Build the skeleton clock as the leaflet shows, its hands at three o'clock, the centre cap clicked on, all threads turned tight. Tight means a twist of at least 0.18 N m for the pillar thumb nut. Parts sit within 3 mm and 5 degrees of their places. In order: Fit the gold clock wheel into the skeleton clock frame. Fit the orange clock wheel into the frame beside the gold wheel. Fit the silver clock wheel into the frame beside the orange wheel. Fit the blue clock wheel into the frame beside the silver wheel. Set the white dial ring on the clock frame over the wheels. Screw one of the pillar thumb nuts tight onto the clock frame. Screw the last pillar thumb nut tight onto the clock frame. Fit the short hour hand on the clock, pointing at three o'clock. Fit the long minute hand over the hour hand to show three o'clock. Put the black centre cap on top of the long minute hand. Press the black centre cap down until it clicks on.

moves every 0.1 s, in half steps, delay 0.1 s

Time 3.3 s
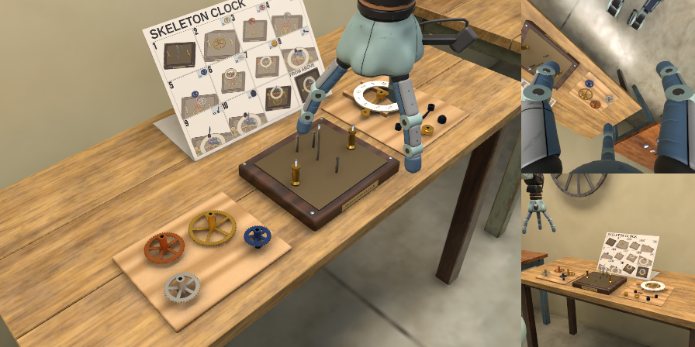C541 R531600387500600500446500416142t500418647i571541647m429541647e600519338

hold
B502498500
B506493500
B512485500
B518478500
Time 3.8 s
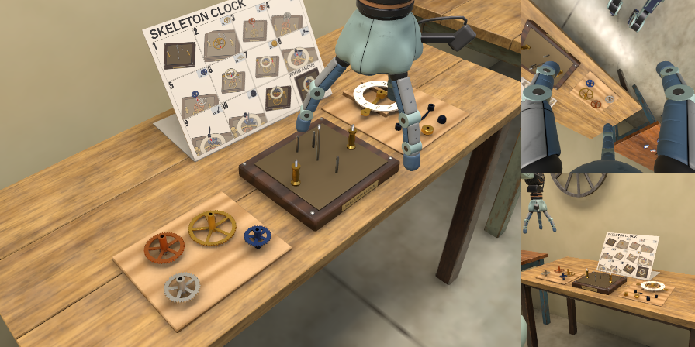C541 R531600389500600500446500416142t500418647i571541647m429541647e600519340

B523473500
B526469500
B527468500
B527468501
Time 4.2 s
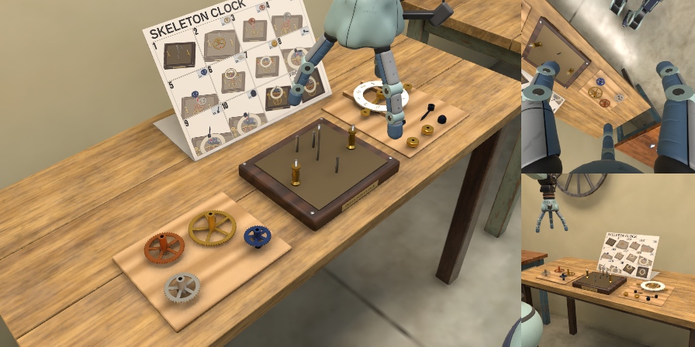C541 R529600405500600500446500416142t500418647i571541647m429541647e598519354

B525469501
B522473500
B518478500
B513485500
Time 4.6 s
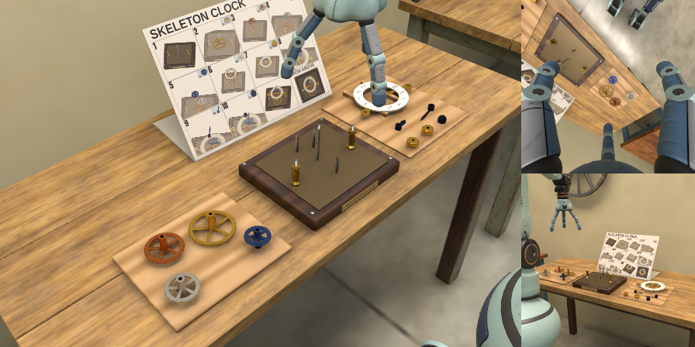C541 R527600423500600500446500416142t500418647i571541647m429541647e596519371

B507492500
hold
hold
hold
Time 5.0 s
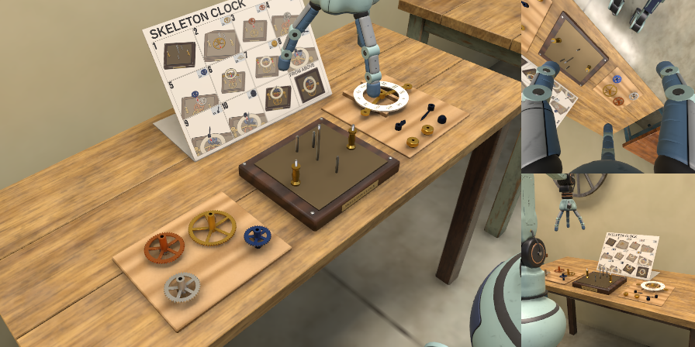C541 R526600426501600500446500416142t500418647i571541647m429541647e595519377

hold
hold
hold
hold
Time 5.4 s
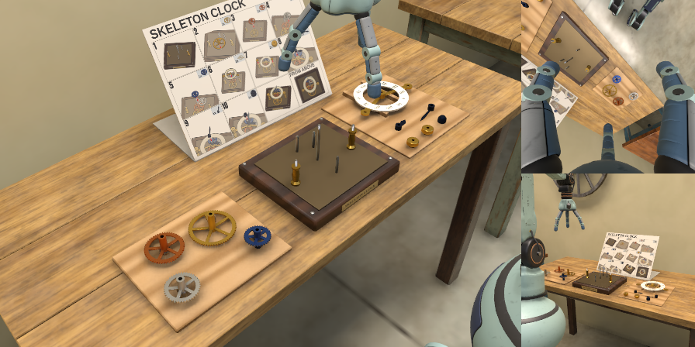C541 R526600426500600500446500416142t500418647i571541647m429541647e595519377

R500510500t500502500i499499500m501499500
R496524499t500506502i492496503m508496503
R488544500t500504500i496498500m504498500
R476562500t500505501i493496502m507496502
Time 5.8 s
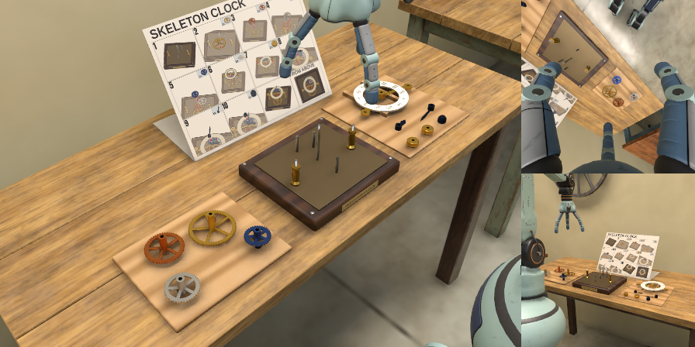C541 R526604426500600500446500416139t500422648i567539648m433539648e594519377

R461578501t500513503i483490504m517490504
R449582501t500502499i499499498m501499498
R441584500t500499498
R435580499t500497497i506503496m494503496
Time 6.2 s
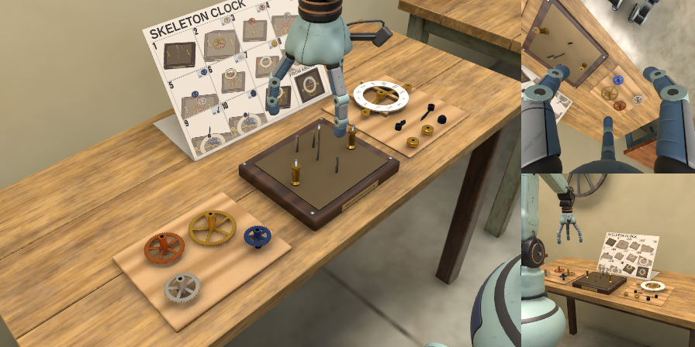C541 R517621426501600500446500416120t500429648i558533649m442533649e585521384

R431576498t500502499i500500498m500500498
R431574500t500506500i496498500m504498500
R427576499t500506500i496498500m504498500
R427572499t500508501i492496502m508496502
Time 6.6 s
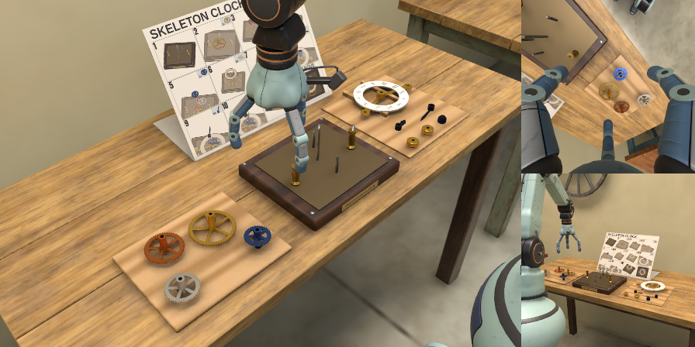C541 R502638426501600500446500416121t500431647i559534647m441534647e568528392

R425570499t500502500i496498500m504498500
R423570499t500501500i496498500m504498500
R425568499t500500499i498499499m502499499
R429564500t500504500i497498500m503498500
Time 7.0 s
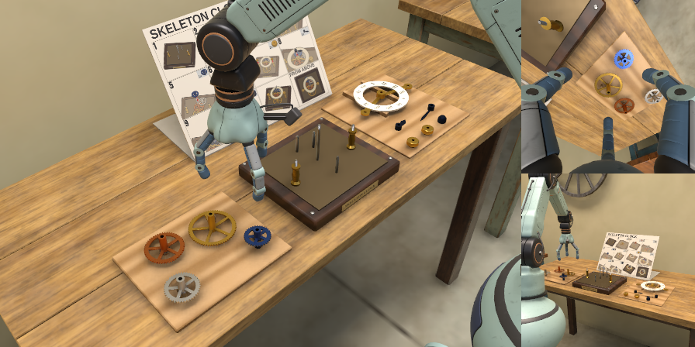C541 R485653426501600500446501416110t500435647i554531647m446531647e551539397

R439556499i497498500m503498500
R453544500t500504500i496498500m504498500
R472530499t500504500i496498500m504498500
R486518500t500509500i496498500m504498500
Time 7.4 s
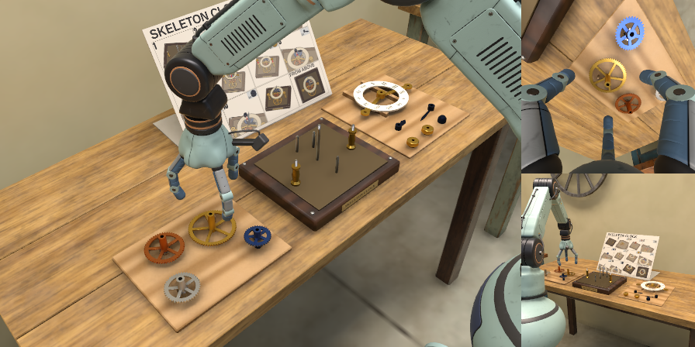C541 R473665426501600500446500416101t500440647i550529647m450529647e539550400

R494508501t500503500i496498500m504498500
R498504500500500502500t500502500i497498500m503498500
Rt500501500
R500500500t500503500
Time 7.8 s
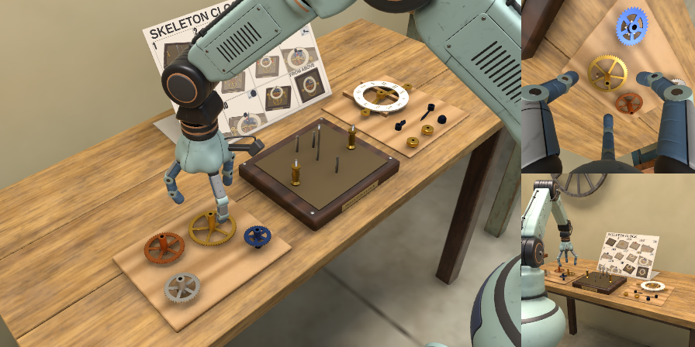C541 R472667426500600500446500416092t500445647i546527647m454527647e537552401

Rt500501500i497498500m503498500
Rt500508500i488493499m512493499
Rt500500499i499499500m501499500
Rt500512499i487493498m513493498
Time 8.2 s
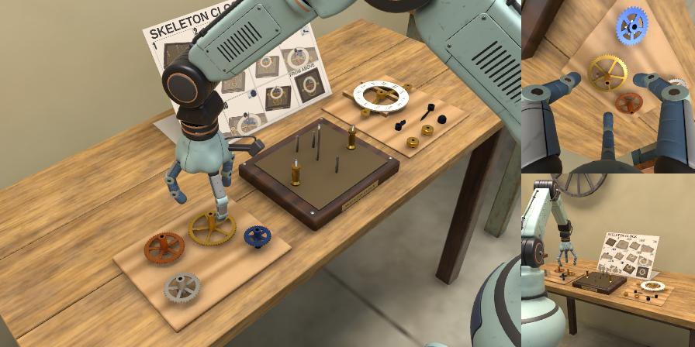C541 R472667426500600500446500416077t500450647i539523646m461523646e537552401

Rt500501500i504502500m496502500
Rt500502500i499499500m501499500
Ri505503501m495503501
Ri502501500m498501500
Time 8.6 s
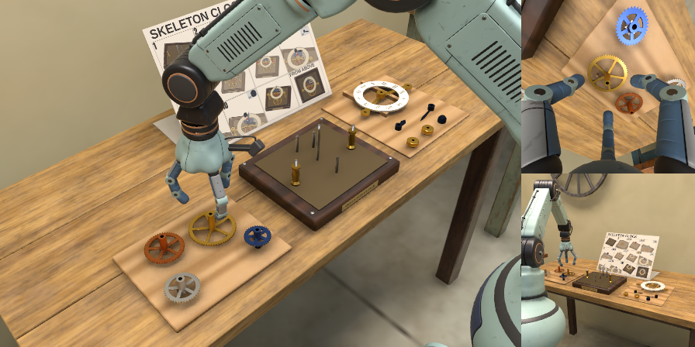C541 R472667426500600500446500416076t500453646i540523647m460523647e537552401

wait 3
R500506500t500502500i497498500m503498500
R500512500t500506500i492496499m508496499
R500518500t500505500i496498500m504498500
R498520502t500502500i498499500m502499500
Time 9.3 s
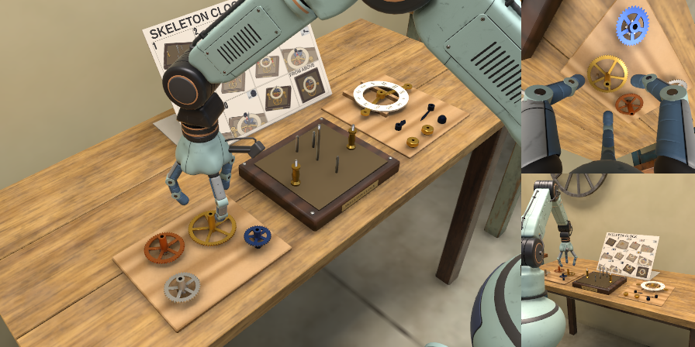C541 R472668426500600500446500416072t500455646i538522646m462522646e537553401

R498522502t500506499i494496499m506496499
R500526500t500505500i496498500m504498500
R500526500i497498501m503498501
R500524502t500500501i499499500m501499500
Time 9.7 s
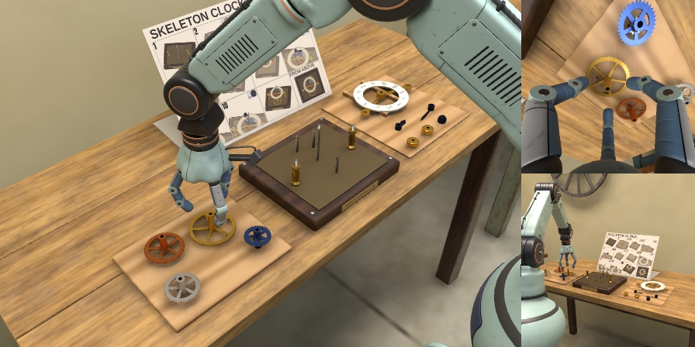C541 R472674426500600500446500416058t500462646i532519646m468519646e534556402

R500520502t500504500i494496499m506496499
R500518500i496498500m504498500
R498512500t500505500i497498501m503498501
R500506500t500501500i501500501m499501501
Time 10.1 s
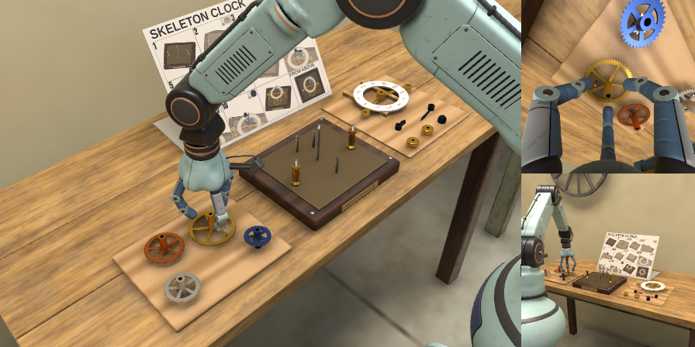C541 R472677426500600500446500416051t500465646i528516646m472516646e533558403

R500504500t500504499i495497499m505497499
Rt500502500i499500500m501499500
Rt500503500i495498499m505497499
Rt500503501i497498501m503498501
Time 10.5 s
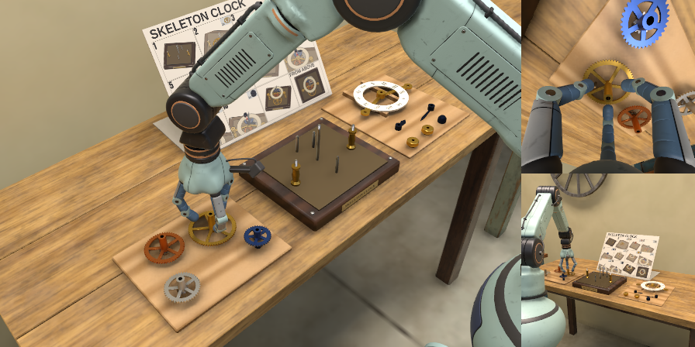C541 R471679426500600500446500416045t500469646i526515646m474515646e533559403

Rt500504500i496498500m504498500
Rt500504500i497498500m504498500
Rt500505500i496498500m504498500
Rt500504500i496498500m504498500
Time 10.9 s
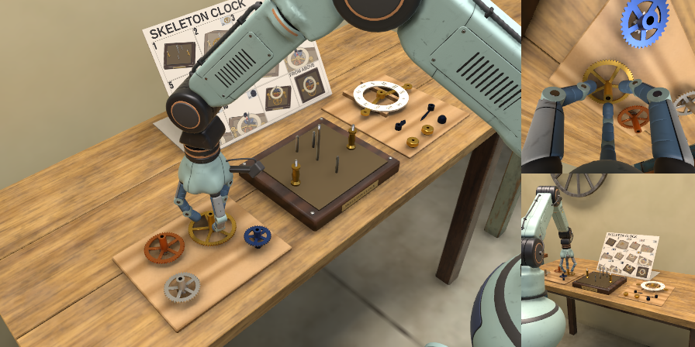C541 R471679426500600500446500416037t500473646i522513646m478513646e533559403

Rt500504500i496498500m504498500
Rt500505500i496497500m504498500
Ri496497500m504498500
Rt500504500i496498500m504498500
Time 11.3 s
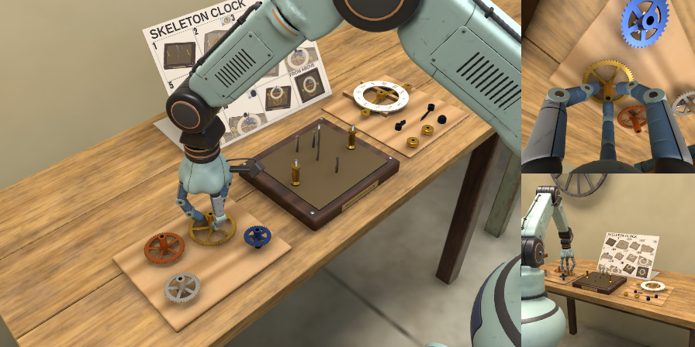C541 R471679426500600500446500416025t500479646i518510647m483510647e533559403

Rt500505500i496498500m504497500
Ri496498500m504497500
Rt500505500i496497500m504497500
Rt500505500i496497500m505498500
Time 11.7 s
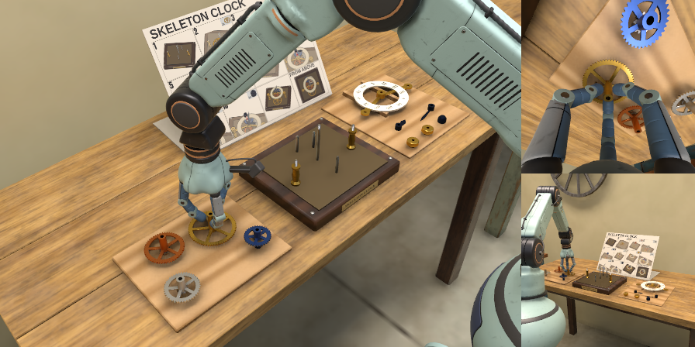C541 R471679426500600500446500416015t500484646i514508647m487507647e533559403

Rt500505500i495497500m505498500
Rt500501499i497499498m503499498
Rt500504497i492496495m507496495
R500502500t500508495i488493492m512493492
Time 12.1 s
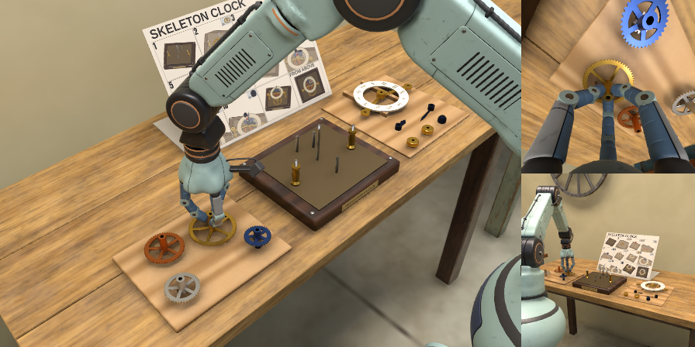C541 R471678426500600500446500416010t500487647i512506648m489506648e533559403

Rt500509495i488493492
Ri488493493
hold
hold
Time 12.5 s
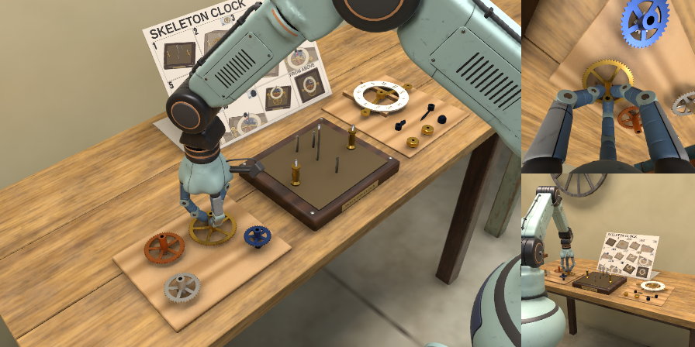C541 R471679426500600500446500416008t500487646i510506646m490506646e532559403

R500488500
R502476500
R506456501
R513438506
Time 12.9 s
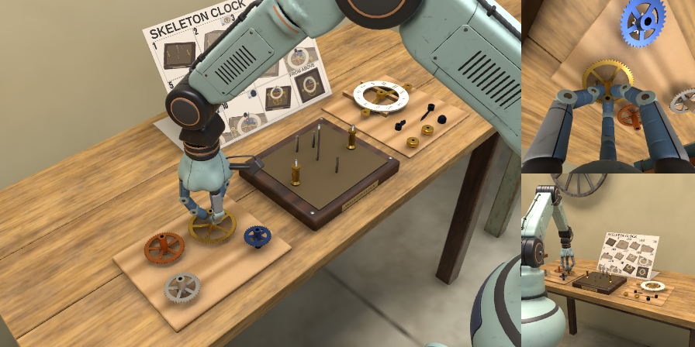C541 R472675426500600500446500416008t500487646i510506646m490506646e535556402

R533430518
R554432528
R571442537
R582452543
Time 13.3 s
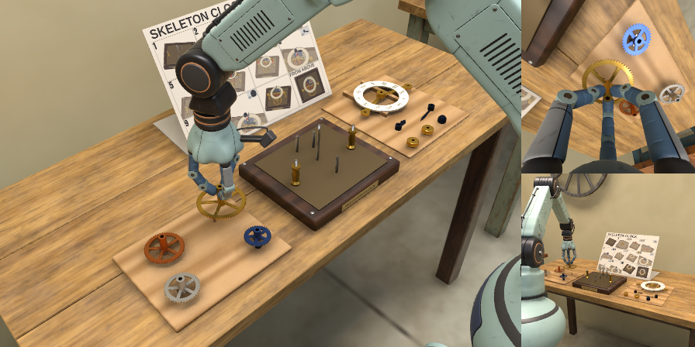C541 R478662429500600500446500416008t500487646i510506646m490506646e542547401

R588464544
R590472544500500498500
R589480546
R591484548
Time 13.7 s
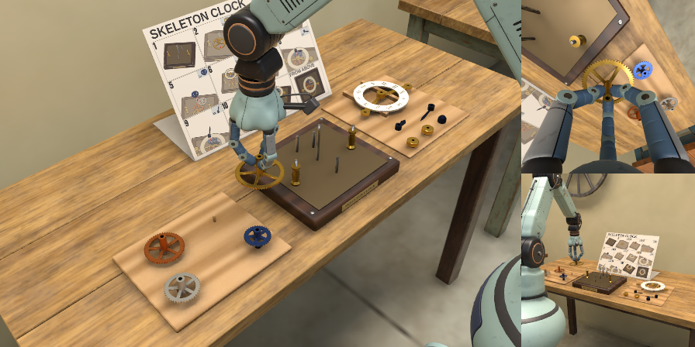C541 R500653440499600500446499416008t500487646i510506646m490506646e558536403

R593490549
R591496546
R589504546
R586510543
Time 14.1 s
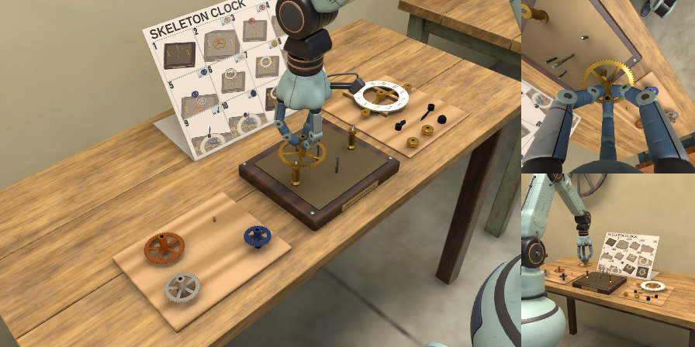C541 R517652449499600500446499416008t500487646i510506646m490506646e565533403

R569518534500498498500i490493494m511493494
R550524527
R530524515
R511516506
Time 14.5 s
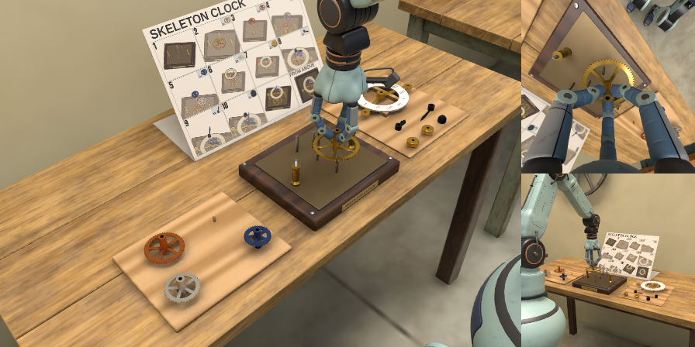C541 R533655457500600499447499415008t500487646i510506646m490505646e569532407

R504510501
hold
R500502500
hold
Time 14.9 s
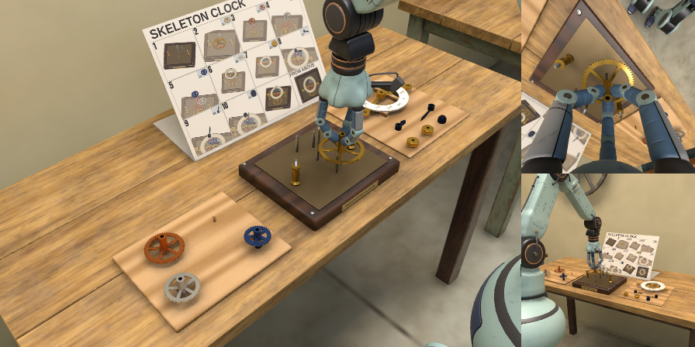C541 R534658457500600500447500415008t500487646i511506646m490505646e569533408

hold
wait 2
R498502502
R497506504
R495508503502498502500
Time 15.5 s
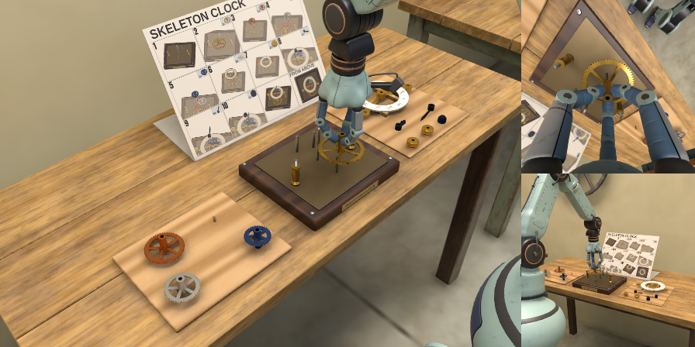C541 R534658458500600500447500415008t500487646i511506646m490505646e569533409

R495508503
R498510502500500502500
R498510500500500502500
R500510500
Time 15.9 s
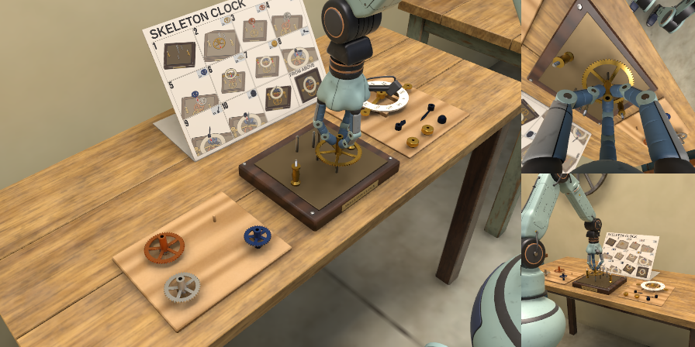C541 R533660458499600500448500415008t500487646i511506646m490505646e568534410

R500510500
R500512500
R500512500
R500510500
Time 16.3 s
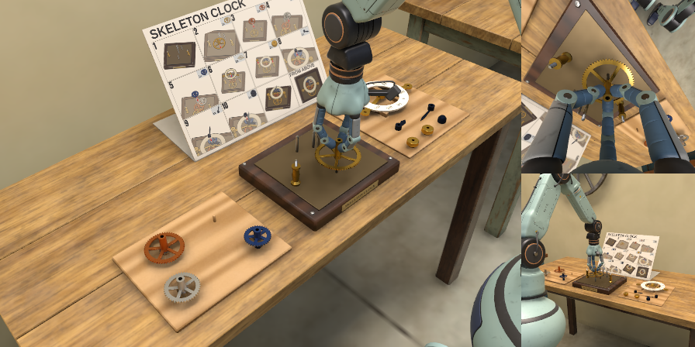C541 R533663458499600500448499415008t500487646i511506646m490505646e567535411

R500510500
R500510500
R500512500
R500512500
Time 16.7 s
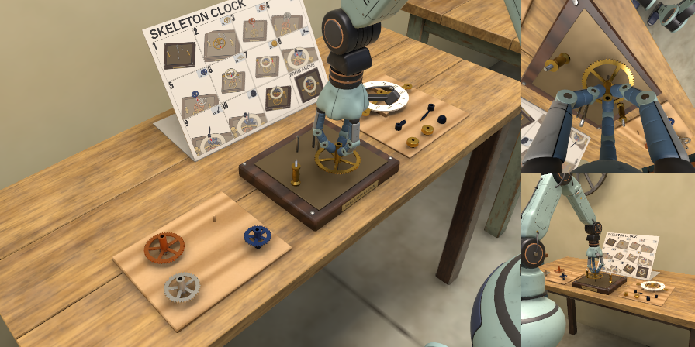C541 R533665458499600500448499415008t500487646i511506646m490505646e566536412

R500510500
R500510500
R500510500
R500510500
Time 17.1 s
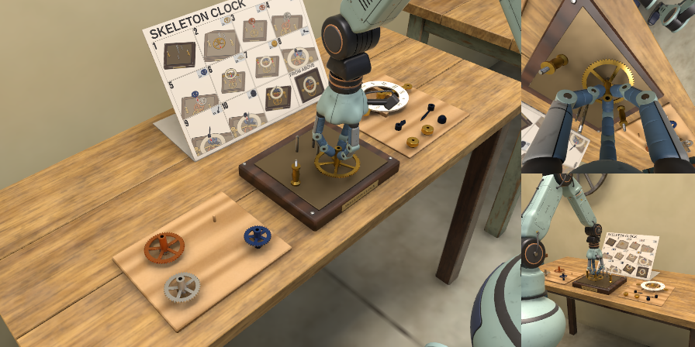C541 R533668458499600500448499415008t500487646i511506646m490505646e565537413

R500510500
R500512500
R500512500
R500510500
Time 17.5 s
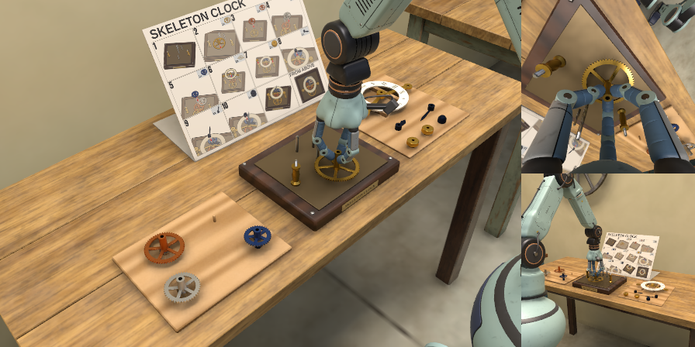C541 R533670458499600500448499415008t500487646i511506646m490505646e564539415

R500510500
R500510500t500509496i490492494m510492493
hold
hold
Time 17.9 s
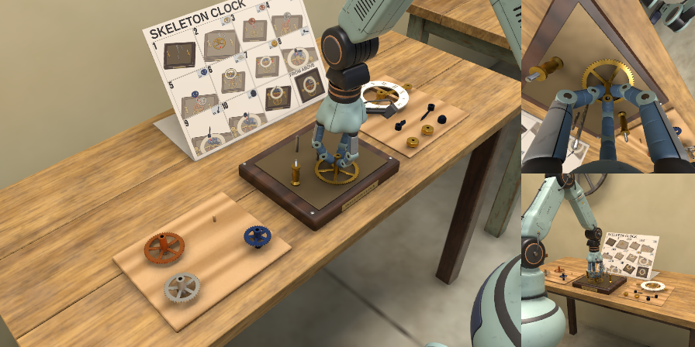C541 R533672458499600500448499415008t500487646i511505646m490505646e563540416

Rt500506497i493495496m507496496
R500500500t500502499i498499499m502499499
Rt500499500i501501500m499501500
Rt500497500i503502500m497502500
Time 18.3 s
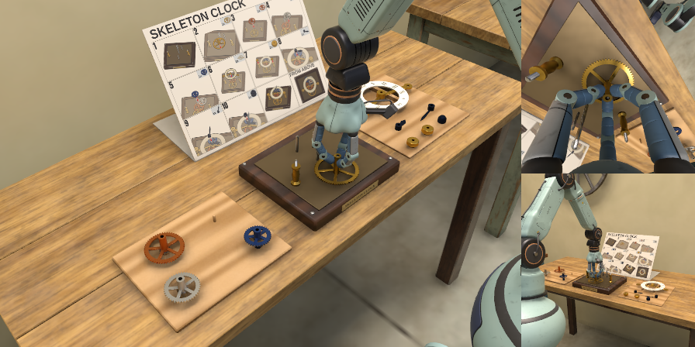C541 R533672458499600500448499415010t500486646i511506646m489505646e563540416

Rt500496500i504502500m496502500
hold
Ri503502500m497502500
R500498500t500499500m498502500
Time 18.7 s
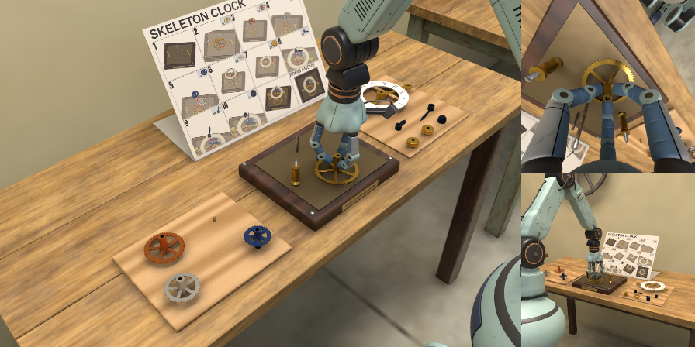C541 R533672458499600500448499415018t500482646i515508646m485507646e563540416

R500488500
R500476500t500497500i502502500m497502500
R500460500
R494446497500502500500t500497501i503502501m497502501
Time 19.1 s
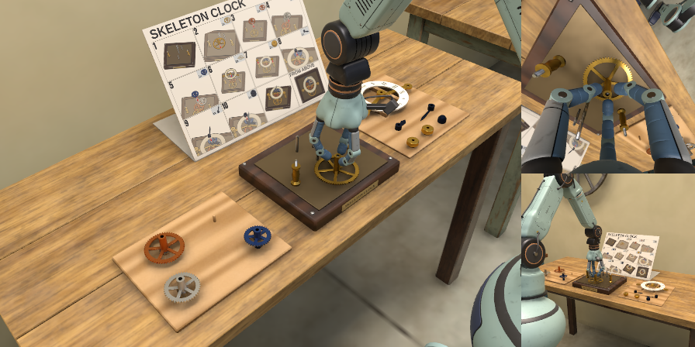C541 R533669458499600500448499415023t500480646i517509646m483509646e564538414

R476450486500508500500
R454462474498516500500
R430474461498524500500t500499500
R417484453500528500500
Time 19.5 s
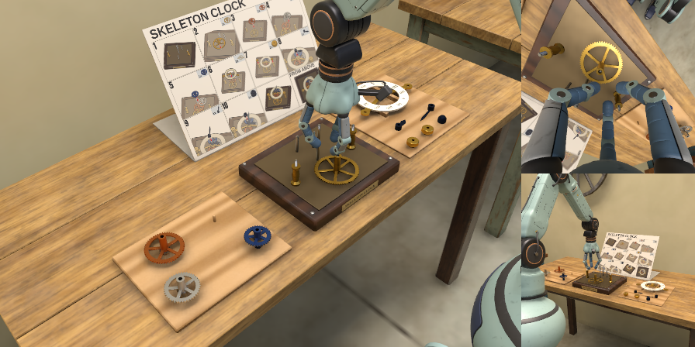C541 R526659454499600500441499420028t500478647i519511647m481511647e566534408

R410492448500530500500
R408498447498532500500
R407504449498532500500
R407508449498532502500
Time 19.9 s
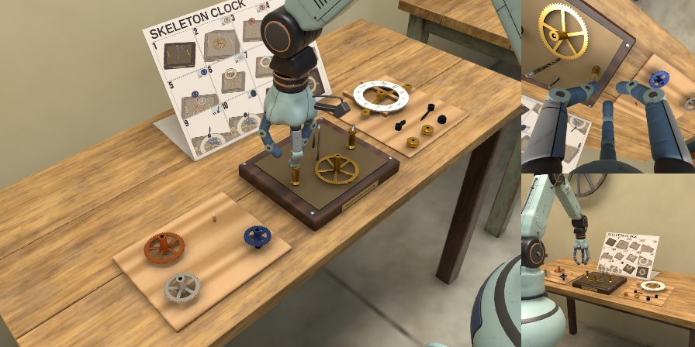C541 R506657443500600500424500436028t500477647i519511647m481511647e559536404

R408510447500532502500
R408510447500532500500
R409512450498532500500
R408514447498532502500
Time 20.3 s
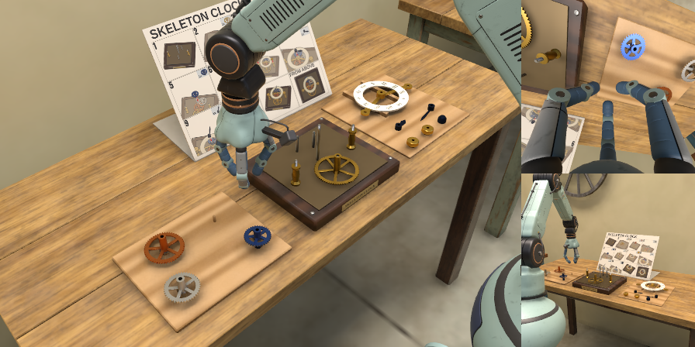C541 R486660432500600501410501456028t500477647i519511647m481511647e548542402

R410516448500532502500
R411516450500530502500
R415516453500528502500
R422516456500526502500
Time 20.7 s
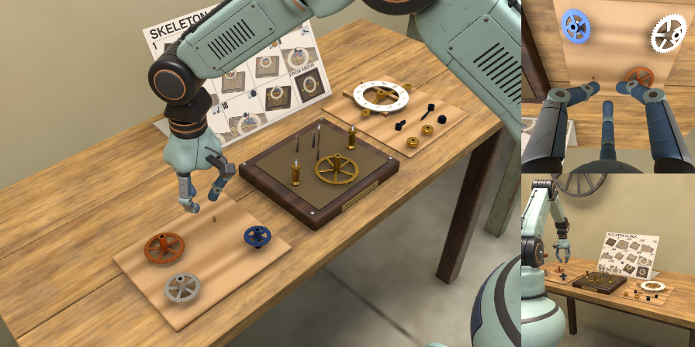C541 R463663419500600500402500481028t500477647i519511647m481511647e534555397

R437514465500522500500
R452510473500518500500
R469506482500512502500
R481504491
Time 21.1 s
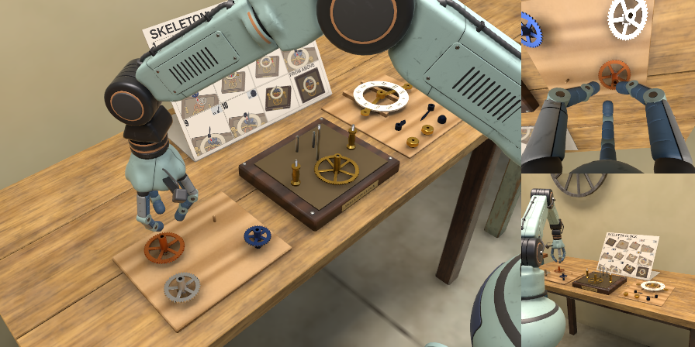C541 R453666414501600501400501494028t500477647i519511647m481511647e528562395

R490502496500502502500
R496502497
hold
hold
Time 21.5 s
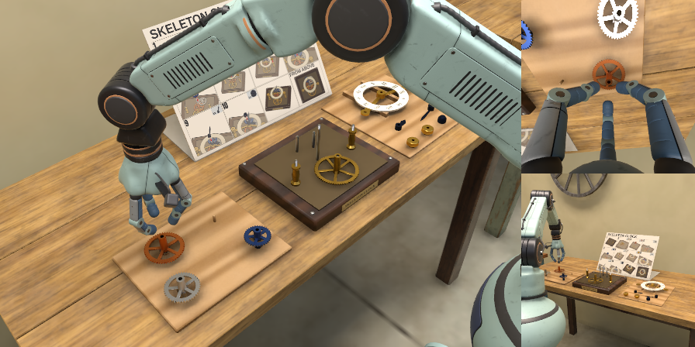C541 R451666412500600500400500495028t500477647i519511647m481511647e526563395

hold
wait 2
R500510500
R498522500
R498532500
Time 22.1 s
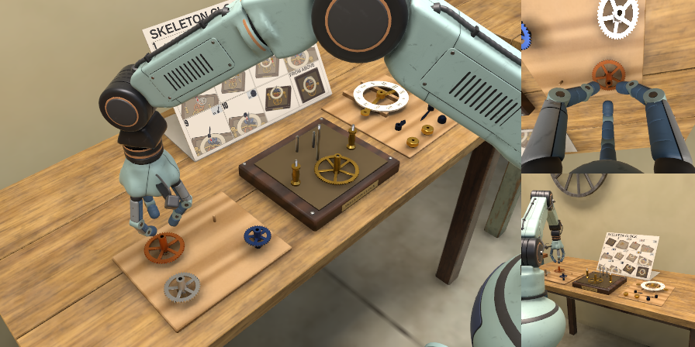C541 R451668412500600500400500495028t500477647i519511647m481511647e526564395

R498536500
R500536502
R500534500
R500524500
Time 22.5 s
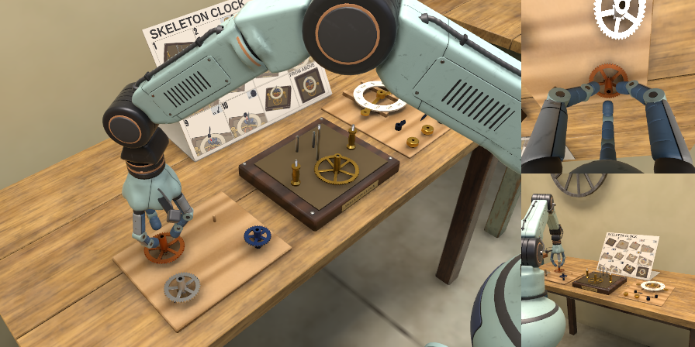C541 R451675413500600500400500495028t500477647i519511647m481511647e524568395

R500518500
R500510500
hold
hold
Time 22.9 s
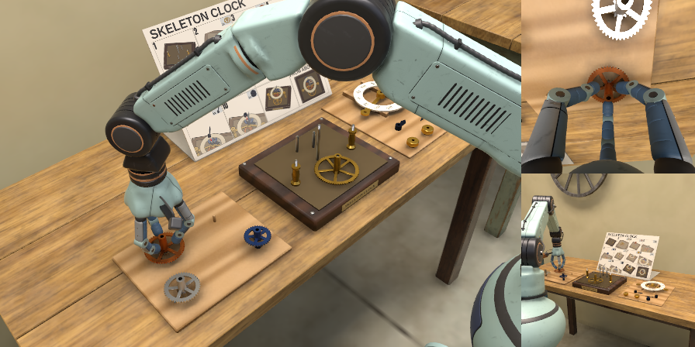C541 R451679413500600500400500495028t500477647i519511647m481511647e523570396

Rt500506500i495497500m505497500
hold
Rt500506500i495497500m505497500
Rt500506500i494497500m506497500
Rt500506500i495497500m505497500
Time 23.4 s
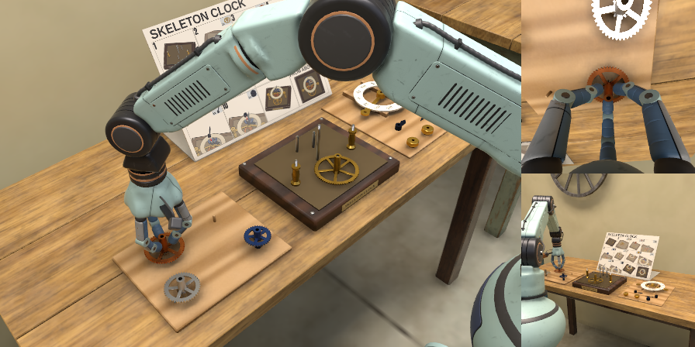C541 R451679413500600500400500495017t500484647i514508647m486508647e523570395

Rt500506499i494497499m506497499
Rt500501499i498499499m502499499
Rt500504497i493496496m507497496
Rt500508496i489493494m511494494
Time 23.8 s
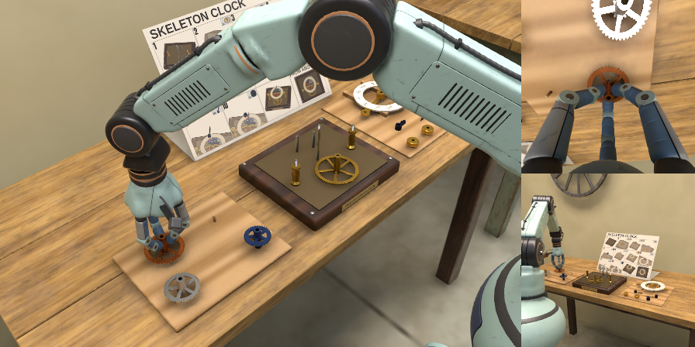C541 R451678413500600500400500495011t500487647i512507648m488506647e523570395

Rt500511495i486492492m514492492
hold
Rm512494493
Ri486492492
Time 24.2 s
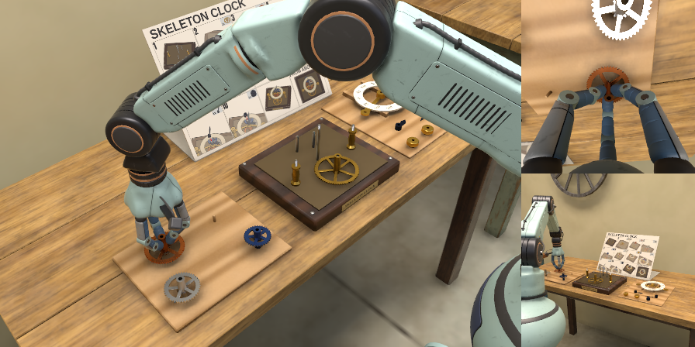C541 R451679413500600500400500495008t500488646i511506647m490505647e523570395

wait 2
R500490500
R500476500
R502458500
R505446505
